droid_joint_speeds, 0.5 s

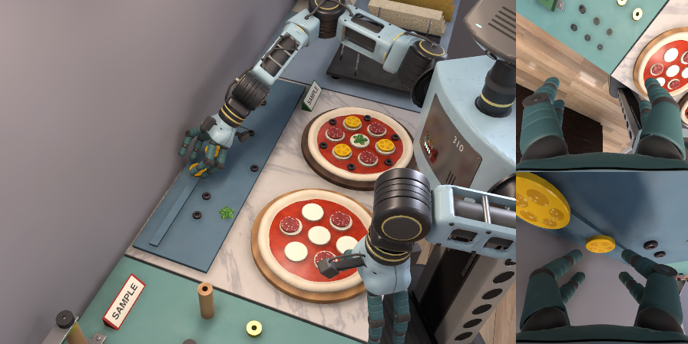R joints 103 57 -111 104 65 -42 -45, 619 -221 53, 67 19 -72, -27 96 0, 53, tips 19 -34 131, 19 34 131, -19 34 131, -19 -34 131. L joints -10 135 28 96 -44 95 -66, 417 317 266, 0 0 -100, 0 -100 0, 112, tips 19 66 131, 19 -66 131, -19 -66 131, -19 66 131. Torso joints 616. Base. Camera 676 659 964, -16 -66 -73, -98 22 2

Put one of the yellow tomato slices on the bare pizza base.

[-0.06, -0.01, -0.01, -0.01, -0.08, 0.04, 0.06, 0.52, 0.000, 0.000, 0.000, 0.000, 0.003, 0.000, 0.000, 0.000, 0.000, 0.000, 0.000, 0.000, 0.00, 0.00, 0.00, 0.00, 0.00, 0.00, 0.00, 0.00, 0.000, 0.000, 0.000, 0.000, 0.000, 0.000, 0.000, 0.000, 0.000, 0.000, 0.000, 0.000, 0.000, 0.000, 0.000, 0.000]
